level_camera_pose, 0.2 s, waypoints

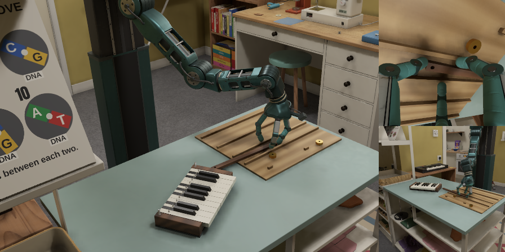R 244 803 1358, -21 96 -16, -88 -26 -40, 56, tips 0 -36 153, 31 18 152, -31 18 152. Base. Camera 836, -3 47 88, 100 6 0
R561701590479596484412474460056t500500500i500500500m500500500 B500500500

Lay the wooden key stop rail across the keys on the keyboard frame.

R561701590478596484412473461056t500501501
